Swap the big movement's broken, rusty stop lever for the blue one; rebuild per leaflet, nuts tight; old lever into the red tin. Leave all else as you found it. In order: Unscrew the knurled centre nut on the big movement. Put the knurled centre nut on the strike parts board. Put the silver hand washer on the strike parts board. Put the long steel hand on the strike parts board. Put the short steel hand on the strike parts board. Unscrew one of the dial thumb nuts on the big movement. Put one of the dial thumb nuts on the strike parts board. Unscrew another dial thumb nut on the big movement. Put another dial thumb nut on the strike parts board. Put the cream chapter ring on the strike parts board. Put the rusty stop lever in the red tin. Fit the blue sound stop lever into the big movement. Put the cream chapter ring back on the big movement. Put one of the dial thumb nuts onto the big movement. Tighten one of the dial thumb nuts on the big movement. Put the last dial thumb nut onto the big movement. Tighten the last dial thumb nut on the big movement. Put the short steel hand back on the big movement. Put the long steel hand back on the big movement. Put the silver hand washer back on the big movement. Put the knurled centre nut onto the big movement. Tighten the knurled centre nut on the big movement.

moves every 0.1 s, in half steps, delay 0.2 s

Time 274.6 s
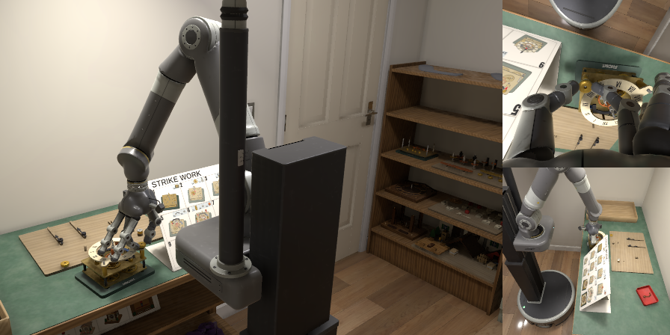C520 R422675569500600500431500428021t500475675i530619662m500519678r470619662e473522555

R500500502500600500500
R501500502500600500500
R501500502500600500500
R501500502500600500500
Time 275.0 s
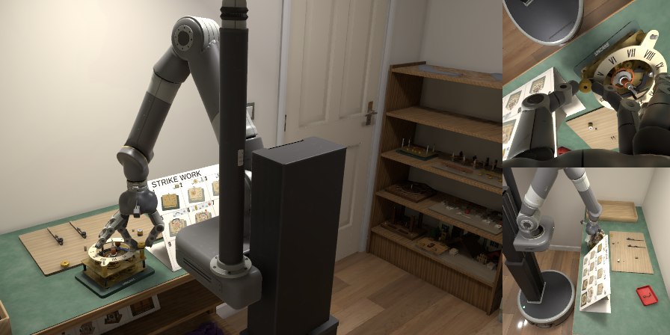C520 R422675570500600500400500497021t500475675i530619662m500519678r470619662e469521549

R501500502500600500500
R502500500500600500500
R504500501502592500500
R502500500502556500500
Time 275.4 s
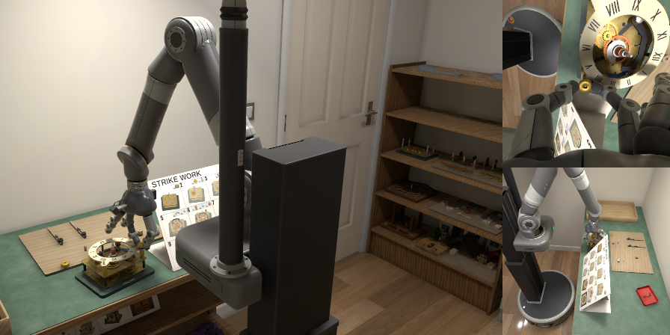C520 R422675570500600499427500569021t500475675i530619662m500519678r470619662e465521544

R502500500500518500500
hold
hold
R502498500t500504499i500503497m500493498r500503497
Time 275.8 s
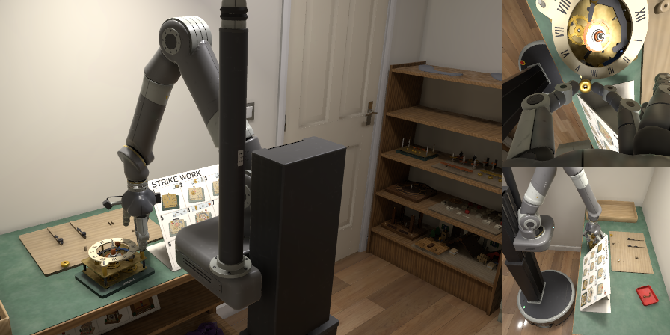C520 R422675570500600500465500594021t500475675i530619662m500519678r470619662e463521541

R502496500500496500500t500501499i500501499m500498499r500501499
R502496500500480500500t500499500i500500501m500501500r500500501
R500496500500458500500t500498500m500502500
R500498500500434500500t500496500m500503500
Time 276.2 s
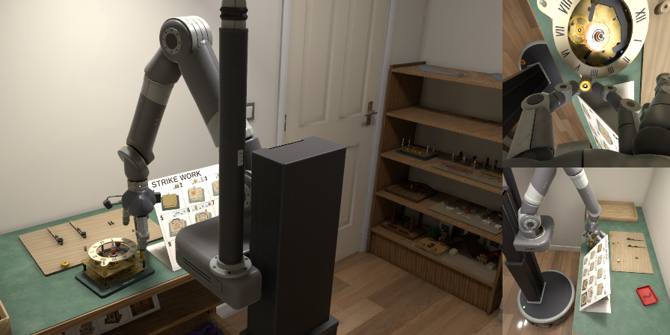C520 R422675570500600500462500592022t500475675i530620660m500520678r470621660e464521541

R498498500500414500500t500496500i500499500m500504500r500499500
R498500500500406500500t500498500i500503497m500505500r500503497
R500500500500404500500i500505496m500504500r500505496
R500500498500404500500t500499501i500503498m500503500r500509492
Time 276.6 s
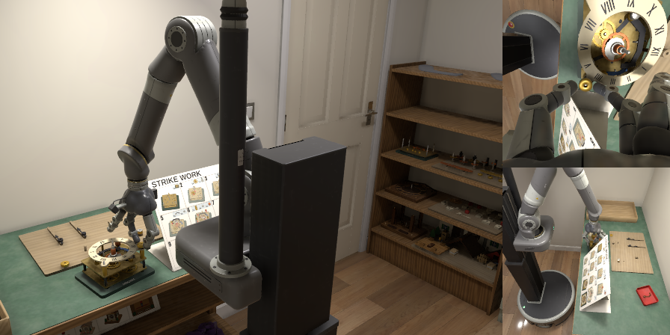C520 R422674570500600500419500558029t500471675i530617664m500524678r470617663e466521544

R500500498500406500500i500504497r500508493
R500500498500406500500i500505495r500505496
R500500500500406500500r500503497
R502500500500406500500i500505496r500501499
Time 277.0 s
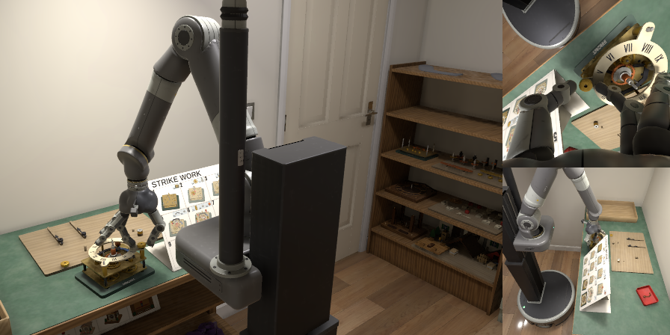C520 R422674570500600500401500488034t500470676i530620661m500527678r470623659e470521549

R502500499500406500500
R500500498500404500500
R500500500500404500500
R502500500500406500500e510506517
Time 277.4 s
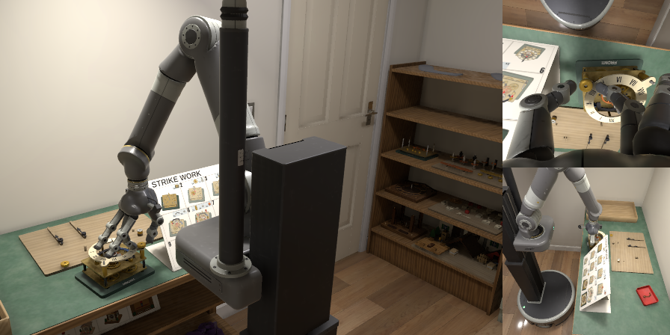C520 R422674569500600500435500424034t500470676i530624658m500527678r470625657e473522554

R502500500500406500500
R500500498500406500500
R500500500500404500500
R502502500500404500500
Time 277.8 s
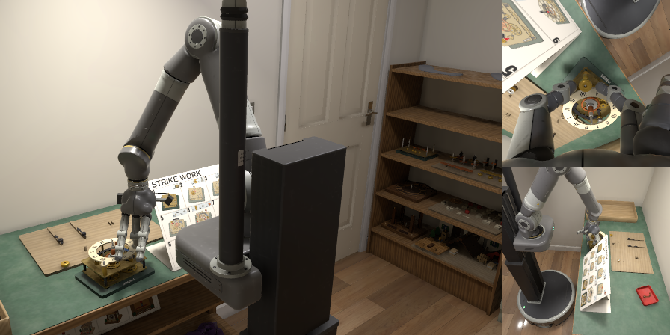C520 R422674569500600500504500400034t500470676i530625656m500527678r470625657e476523559

R502504500500412500500
R500504500500448500500
R500502500500484500500
R500500500
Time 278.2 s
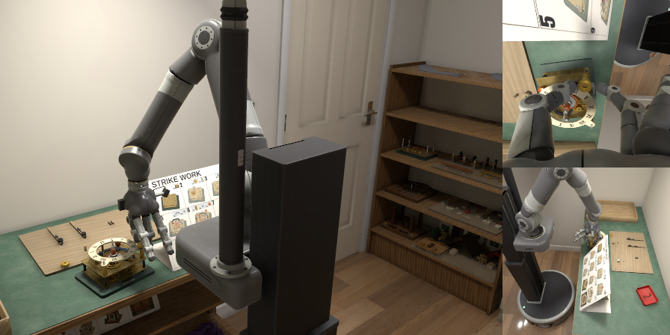C520 R423675570500600500566500424034t500470676i530625656m500527678r470625657e480525565

hold
Rt500505500m500496500
Rt500506500m500495500
Rm500495500
Rt500506500m500495500
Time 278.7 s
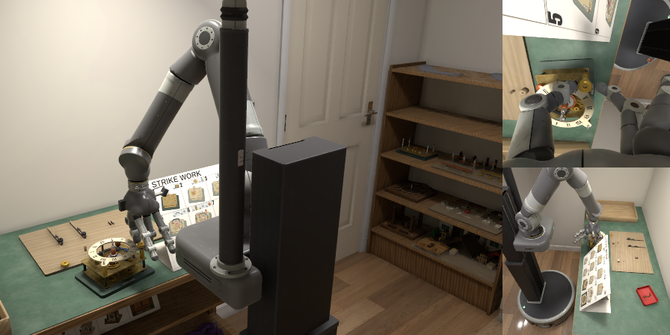C520 R423675570500600500567500426033t500471676i530625656m500527678r470625657e480525565

Rt500500499m500495500
Rm500495500
Rt500504499i500499501m500497499r500499501
Rt500508498i500496504m500494497r500496503
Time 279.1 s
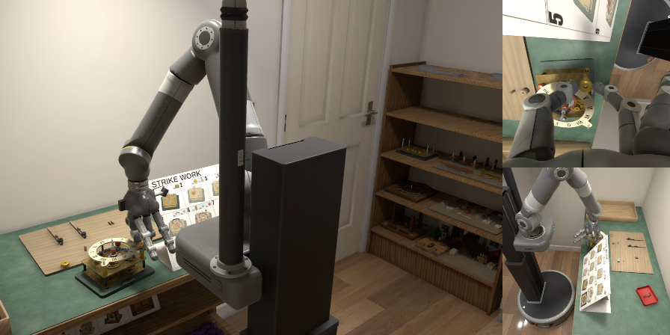C520 R422675570500600500567500426023t500475677i530625656m500521678r470625657e480525565

Rt500511497i500493506m500491496r500493506
Rt500509497i500493506r500493506
Ri500492506r500492506
Rt500508498i500492506r500492506
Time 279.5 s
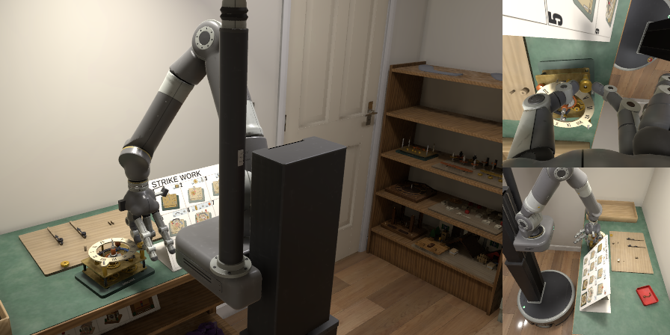C520 R422675570500600500567500426021t500476676i530620661m500520678r470620661e480525565

Ri500492506r500492506
Ri500504497r500505497
Ri500505497r500505497
Ri500504497r500503497
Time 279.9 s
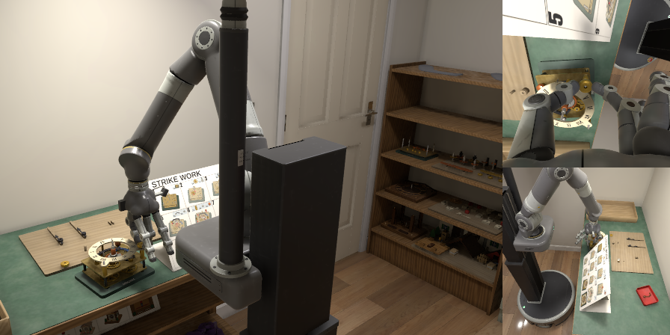C520 R422675570500600500567500426021t500476676i530612667m500520678r470612667e480525565

Ri500502498r500502499
Ri500502499
Ri500502499r500502499
Rr500502499
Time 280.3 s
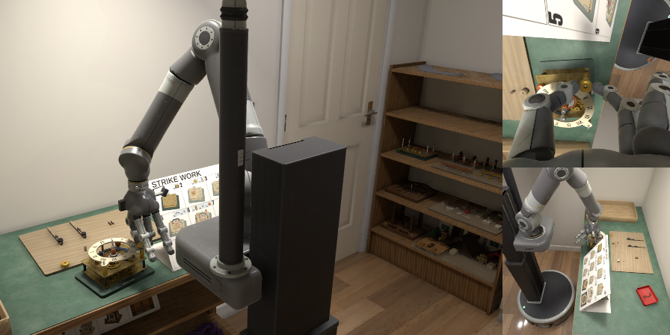C520 R422675570500600500567500426021t500476676i530615665m500520678r470613666e480525565

hold
hold
hold
R500500498500542500500
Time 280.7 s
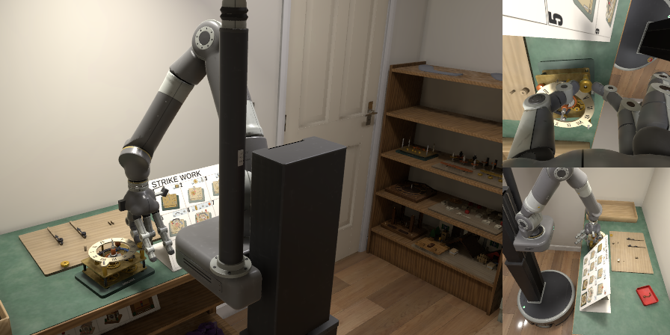C520 R422675570500600500567500426021t500476676i530615665m500520678r470615665e480525565

R500500498500586500500
R499500498500602500500
R498500500500602500500
R500500500500600500500
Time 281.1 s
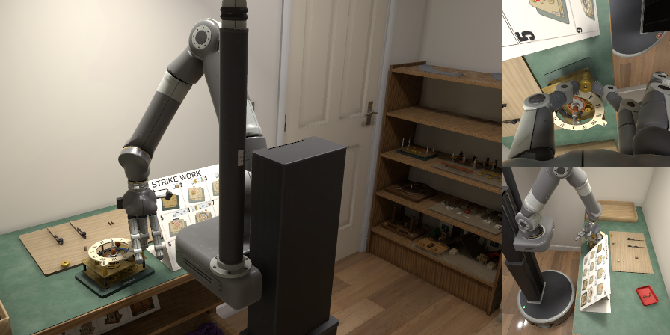C520 R422675570500600500531500405021t500476676i530615666m500520678r470615666e478524563

R500500500500600500500
R500500500500602500500
R498502500500600500500
R498500501500600500500
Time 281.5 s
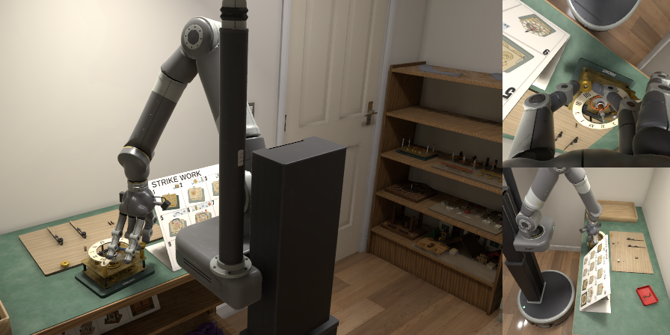C520 R422675570500600500455500411020t500476676i530615666m500520678r470615666e474523557

R500500502500600500500
R500500502500600500500
R500500502500600500500
R500500502500600500500
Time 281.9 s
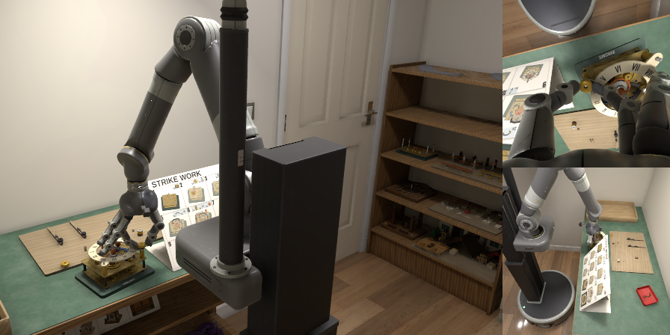C520 R422675570500600500405500469020t500477676i530615666m500520678r470615666e470522551

R500500502500600500500
R500502502500600500500
R500502502500600500500
R500500502502600500500
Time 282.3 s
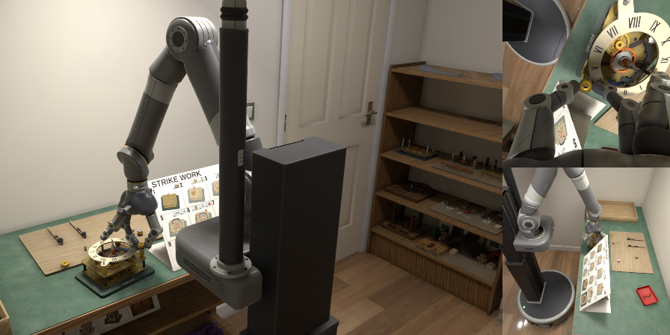C520 R422675570500600500411501545020t500477676i530615666m500520678r470615666e467521546

R501500502502592500500
R500500502500556502500
hold
hold
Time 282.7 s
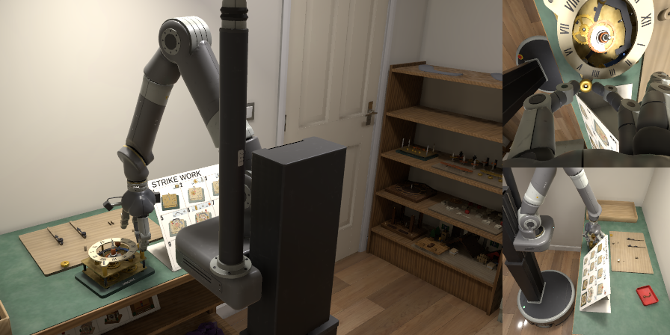C520 R422675570500600500462500592020t500477676i530615666m500520678r470615666e463521540

hold
Rt500504499i500501499m500495499r500501499
R500498502502496500500t500499500i500501500m500499500r500501500
R500496502502480500500t500499500m500502500
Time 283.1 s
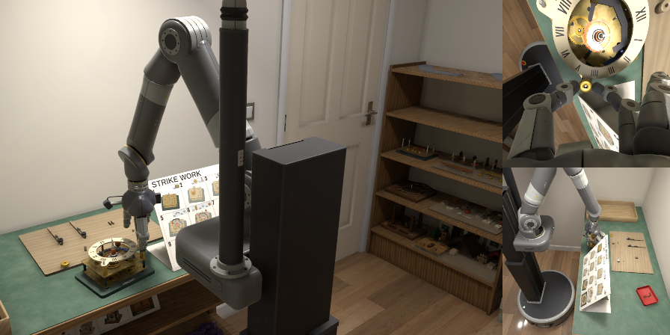C520 R422675570500600500465500594020t500476676i530615666m500520678r470615666e463521540

R500496500500458500500t500498500i500501499m500503500r500501499
R500496500500432498500t500497500m500504500r500500501
R500498500500414498500t500495499i500503498m500505500r500502499
R500500498500406500500t500496499i500506495m500504500r500506495
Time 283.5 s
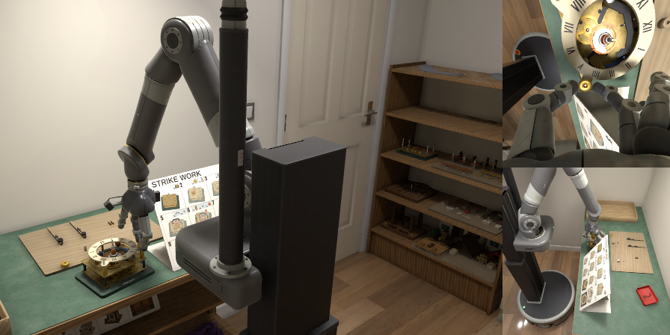C520 R422674570500600500445500583025t500474677i530614665m500522678r470615665e464521541

R500500500500404500500t500498499i500507494m500503500
R500500500500404500500i500505495
R500500498500404500500i500505496m500501500r500505496
R500500498500406498500r500505496
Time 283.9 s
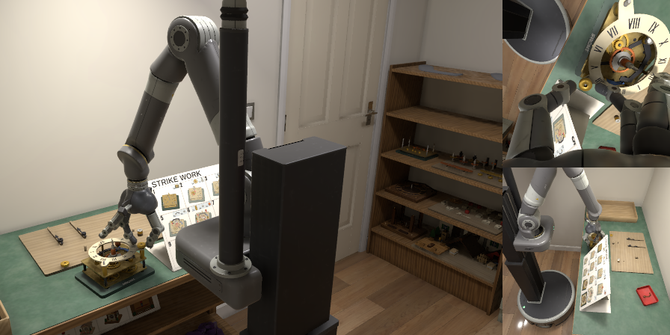C520 R422674570500600500403500525033t500470676i530618663m500527678r470618663e467521545

R500500498500406498500i500505496r500505496
R500500500500406500500i500504496r500504496
R502502500498406500500i500503497
R502502499498404500500r500503497
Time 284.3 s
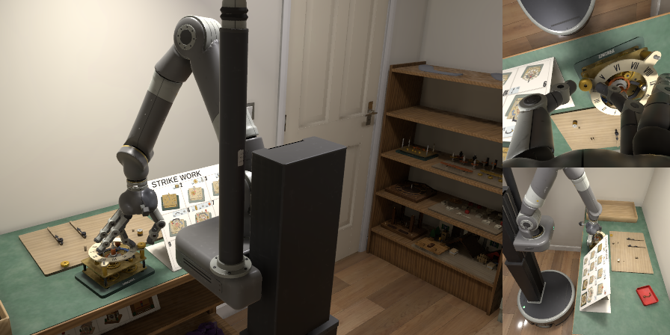C520 R422674570500600501412500453034t500470675i530622659m500527678r470622659e471521550

R500500500500404500500r500505496
R500498500502406500500
R502500499500406500500r500503497
R502502499500406500500
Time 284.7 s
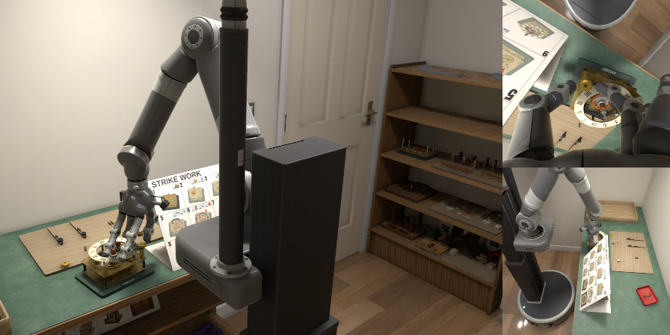C520 R422674570500600500467500406034t500470675i530624657m500527678r470623658e474522556

R501502502500406500500
R502502500500404498500
R502504500500412500500
R500502500500446500500
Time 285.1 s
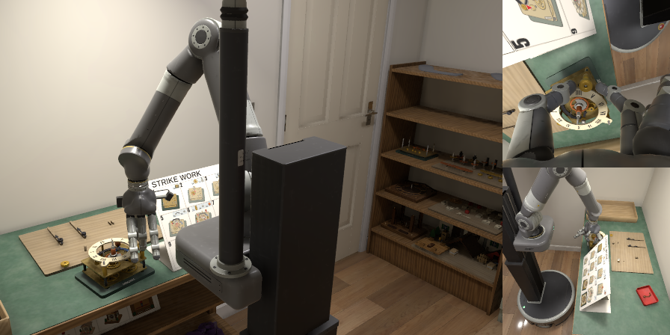C520 R423674570500600500539500408034t500470675i530625657m500527678r470625657e478524562

R500500500
hold
hold
Rt500503500m500496500
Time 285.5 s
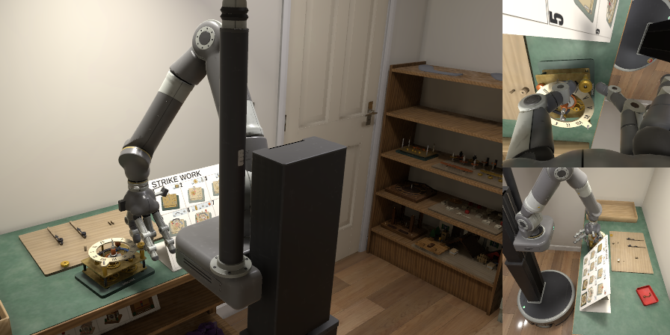C520 R422675570500600500568500426034t500470675i530625657m500527678r470625657e480525566

Rt500504500m500495500
Rm500495500
Rt500504500m500495500
Rt500504500m500495500
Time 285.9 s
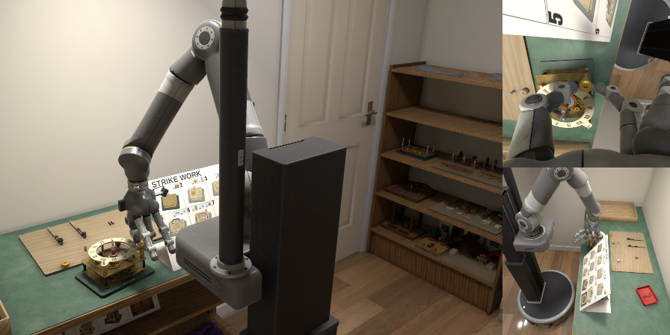C520 R422675570500600500567500426028t500473675i530625657m500524678r470625657e480525566

Rt500504500m500495500
Rt500500501m500498499
Rt500503499i500497503m500494498r500497503
Rt500506498i500493506m500490496r500493506
Rr500493506
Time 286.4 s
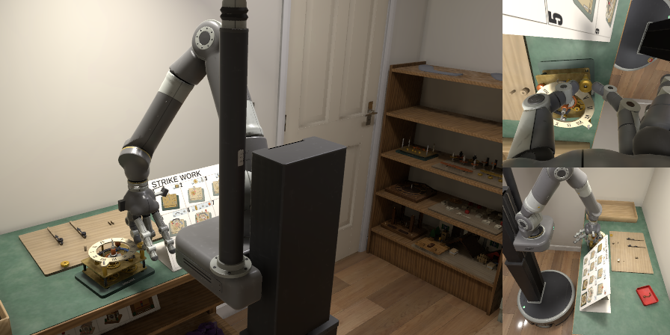C520 R422675570500600500567500426022t500475676i530625657m500520678r470625657e480525566

Rt500507498i500492506m500489496r500492506
Ri500492506r500492506
Ri500492506r500492506
Ri500492505r500492505
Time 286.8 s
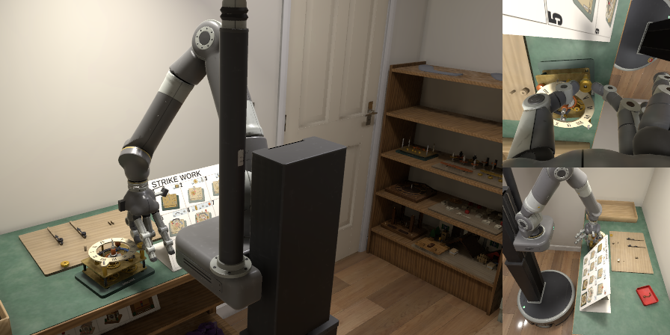C520 R422675570500600500567500426020t500476676i530616664m500519678r470616664e480525565

Ri500492505r500492505
Ri500504497r500504497
Ri500505497r500505497
hold
